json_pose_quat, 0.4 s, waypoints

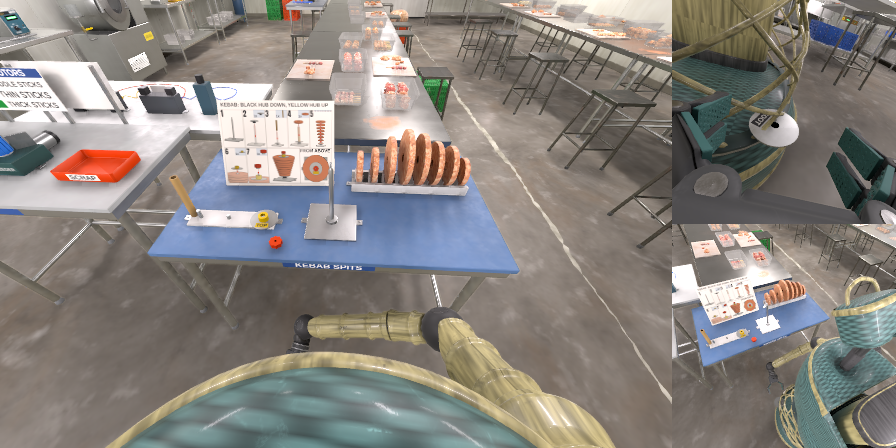R 259 185 307, -94 12 -32, 12 99 0, 112. Base. Head 6 47. Camera 130 8 1315, 68 7 -73, 11 -99 0
{"arm": {"position": [0.259, 0.185, 0.307], "rotation": [0.582, -0.052, -0.811, -0.035], "gripper": 0.112}, "base": [0.000, 0.000, 0.000], "head": [0.108, 0.817]}

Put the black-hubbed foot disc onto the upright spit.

{"arm": {"position": [0.246, 0.201, 0.292], "rotation": [0.586, 0.073, -0.805, 0.054]}, "base": [0.000, 0.000, -0.001]}
